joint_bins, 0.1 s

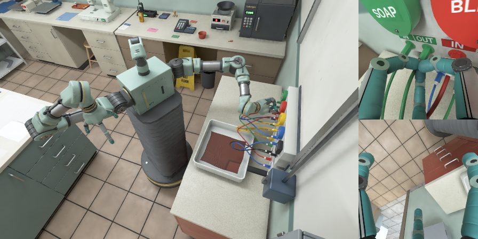R joints 162 69 -105 123 -110 163 116, 217 -344 442, 0 0 -100, 57 82 0, 142, tips 0 -82 147, 71 41 147, -71 41 147. L joints 95 52 -113 95 75 -127 -100, 581 538 209, 33 87 -37, 95 -30 13, 1, tips 0 9 131, 8 -1 135, -8 -1 135. Torso joints 437. Base. Camera 852 -349 1132, -51 33 -79, 63 77 -8

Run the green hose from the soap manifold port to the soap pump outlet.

128 128 128 128 128 128 128 255 128 128 128 128 128 128 128 128 128 128 128 128 128 128 128 128 0 128 133 130 136 123 132 120 123 132 128 128 128 128
